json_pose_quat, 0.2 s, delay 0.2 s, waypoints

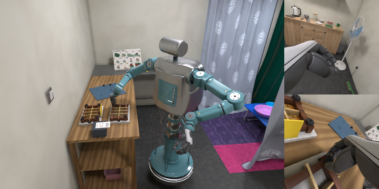R 338 -493 64, 0 1 -100, -15 -99 -1, 17, tips 13 31 124, 23 62 125, 5 63 125. L 506 423 222, 78 -25 -57, -31 -95 0, 13, tips 15 -33 124, 21 -61 125, 4 -61 125. Base. Camera 1190 925 1020, -58 -67 -47, -75 66 -1
{"right": {"position": [0.338, -0.493, 0.064], "rotation": [0.003, -0.997, 0.077, 0.001], "gripper": 0.017, "thumb": [0.013, 0.031, 0.124], "index": [0.023, 0.062, 0.125], "middle": [0.005, 0.063, 0.125]}, "left": {"position": [0.506, 0.423, 0.222], "rotation": [0.074, 0.876, -0.137, 0.457], "gripper": 0.013, "thumb": [0.015, -0.033, 0.124], "index": [0.021, -0.061, 0.125], "middle": [0.004, -0.061, 0.125]}, "base": [0.000, 0.000, 0.000]}

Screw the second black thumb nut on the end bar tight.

{"right": {"position": [0.337, -0.492, 0.066], "rotation": [0.003, -0.997, 0.081, 0.001], "gripper": 0.023, "thumb": [0.014, 0.027, 0.124], "index": [0.024, 0.066, 0.125], "middle": [0.005, 0.067, 0.126]}, "left": {"position": [0.505, 0.423, 0.221], "rotation": [0.075, 0.876, -0.138, 0.455], "middle": [0.004, -0.060, 0.125]}}
